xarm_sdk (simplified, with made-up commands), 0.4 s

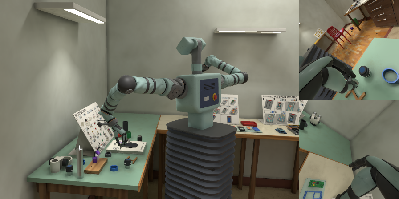R 302 -477 425, 0 0 -100, 100 6 0, 81, tips 13 -10 103, 18 89 104, 3 90 105. L 212 470 125, 1 0 -100, 92 39 0, 6, tips 12 -32 105, 20 -49 105, 5 -50 105. Base. Camera -829 1377 631, 66 -73 -17, -74 -67 2
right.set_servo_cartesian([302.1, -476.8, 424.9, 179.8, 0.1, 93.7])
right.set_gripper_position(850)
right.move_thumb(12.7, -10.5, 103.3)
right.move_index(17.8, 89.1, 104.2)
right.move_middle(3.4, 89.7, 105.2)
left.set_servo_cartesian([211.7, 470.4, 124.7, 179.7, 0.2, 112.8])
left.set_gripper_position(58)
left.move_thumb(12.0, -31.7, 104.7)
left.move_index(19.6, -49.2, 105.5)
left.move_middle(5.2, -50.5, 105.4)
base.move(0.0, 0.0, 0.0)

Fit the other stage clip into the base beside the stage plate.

right.set_servo_cartesian([302.7, -476.7, 424.7, 179.8, 0.1, 93.7])
right.move_thumb(12.6, -10.3, 103.3)
right.move_index(17.8, 89.0, 104.3)
right.move_middle(3.4, 89.6, 105.3)
left.set_servo_cartesian([259.3, 376.0, 111.9, 180.5, 1.7, 125.6])
left.set_gripper_position(0)
left.move_thumb(12.6, -39.7, 102.3)
left.move_index(19.0, -45.9, 104.3)
left.move_middle(5.0, -47.0, 104.1)
base.move(0.0, -0.1, 0.0)
